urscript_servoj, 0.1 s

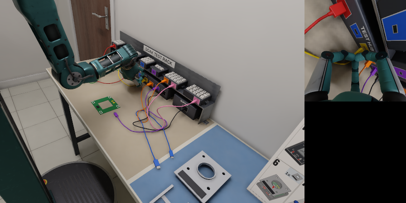R joints -3 4 97 31 -84 54, 518 72 28, 62 -4 -78, 37 -86 34, 0, tips 0 -9 138, 6 3 136, -9 5 138. Torso joints 721. Base. Camera -30 -603 554, 56 57 -60, 76 -64 9
servoj([-0.0601, 0.0668, 1.6937, 0.5412, -1.4608, 0.9370])
rq_move(255)
set_thumb([0.000, -0.009, 0.138])
set_index([0.006, 0.003, 0.136])
set_middle([-0.009, 0.005, 0.138])
set_torso([0.721])
set_base([0.000, 0.000, 0.0000])

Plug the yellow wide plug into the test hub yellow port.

servoj([-0.0577, 0.0745, 1.6842, 0.5425, -1.4599, 0.9330])
set_thumb([0.000, -0.001, 0.132])
set_index([-0.001, -0.001, 0.130])
set_middle([0.002, -0.001, 0.130])
set_base([0.000, 0.000, -0.0005])
